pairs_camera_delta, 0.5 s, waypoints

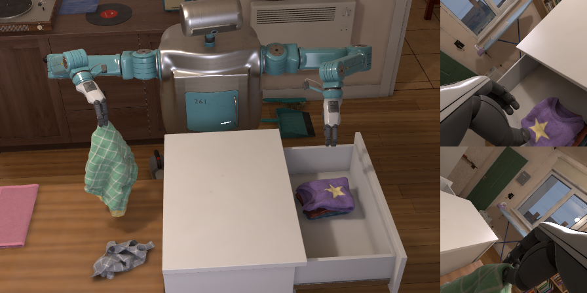R -369 -76 1920, 19 92 35, 42 24 -87, 0, tips 15 32 123, 21 45 124, 4 44 124. L 361 -29 2028, 2 76 65, -4 -65 76, 37, tips 15 -21 124, 21 -73 125, 4 -73 125. Base. Camera 1600, -2 -76 -65

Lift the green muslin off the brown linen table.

R: position x=+0 y=+0 z=+0 thumb thumb_x=+1 thumb_y=+6 thumb_z=-1 index index_x=-1 index_y=-4 index_z=-1 middle middle_x=+0 middle_y=-1 middle_z=-1 | L: position x=+0 y=+0 z=+0 grip=+1 thumb thumb_x=+0 thumb_y=+0 thumb_z=+0 index index_x=+0 index_y=+0 index_z=+0 middle middle_x=+0 middle_y=-1 middle_z=+0
